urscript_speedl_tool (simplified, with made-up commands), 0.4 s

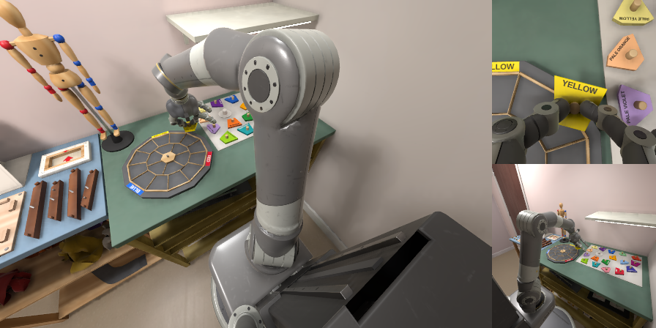R -260 469 597, -18 91 38, 90 0 43, 11, tips 0 -17 176, 30 110 167, 0 17 178, -30 110 167. Base. Camera 557, 0 79 61, 100 0 0

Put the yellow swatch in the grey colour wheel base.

speedl(in_tool([0.016, -0.231, 0.009, 0.22, 0.01, -0.47]), a=5)
rq_move(255)
set_thumb([0.000, 0.000, 0.000])
set_index([0.000, 0.000, 0.000])
set_middle([0.000, 0.000, 0.000])
set_ring([0.000, 0.000, 0.000])
set_base([0.000, 0.000, 0.000])
